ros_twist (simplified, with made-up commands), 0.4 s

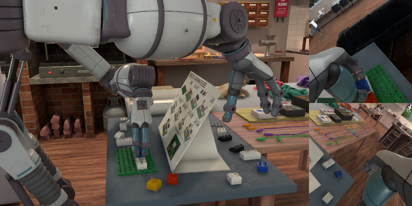R 505 -611 1013, 1 0 -100, 100 -1 1, 119, tips 21 -14 152, 30 130 154, 6 130 155. L 301 -335 842, -1 1 -100, 28 96 1, 26, tips 21 -36 153, 34 -82 154, 8 -82 154. Base. Camera -4 -1130 1224, 40 88 -26, 91 -42 -2

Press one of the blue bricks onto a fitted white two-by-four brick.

right_twist: {linear: {x: 0.000, y: 0.000, z: 0.000}, angular: {x: 0.00, y: 0.00, z: 0.00}}
right_gripper: {position: 0.119}
right_thumb: {thumb_x: 0.000, thumb_y: 0.000, thumb_z: 0.000}
right_index: {index_x: 0.000, index_y: 0.000, index_z: 0.000}
right_middle: {middle_x: 0.000, middle_y: 0.000, middle_z: 0.000}
left_twist: {linear: {x: 0.002, y: -0.002, z: -0.009}, angular: {x: -0.02, y: 0.01, z: 0.04}}
left_gripper: {position: 0.011}
left_thumb: {thumb_x: 0.000, thumb_y: 0.000, thumb_z: 0.000}
left_index: {index_x: 0.000, index_y: 0.000, index_z: 0.000}
left_middle: {middle_x: 0.000, middle_y: 0.000, middle_z: 0.000}
cmd_vel: {linear: {x: 0.000, y: 0.000}, angular: {z: 0.000}}
